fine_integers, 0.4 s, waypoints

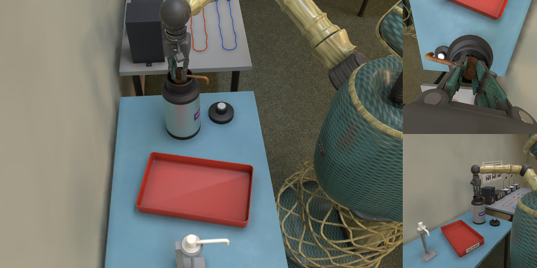R 667 -237 306, -1 -1 -100, 98 -18 -1, 22. Camera 631 687 1198, -2 -59 -81, -100 4 0
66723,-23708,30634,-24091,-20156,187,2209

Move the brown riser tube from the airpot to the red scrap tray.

66802,-23623,44259,-25980,-17722,278,30
